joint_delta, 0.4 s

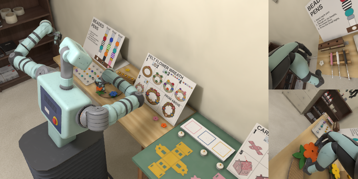R joints 86 12 -72 88 89 -61 16, 383 208 48, -1 3 -100, -4 100 3, 26, tips 13 13 91, 13 66 91, 5 37 58. L joints -34 77 67 101 101 -95 56, 342 650 225, 0 0 -100, -80 -60 0, 31, tips 13 -10 91, 13 -69 92, 5 -36 63. Torso joints 174. Base. Camera -312 -993 1253, 48 57 -66, 77 -64 0

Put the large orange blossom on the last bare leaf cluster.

R495499498500492505499498t500501500i500499500m500500500 L500500500500500500500501t500499500i500501500m500500500 B500500500
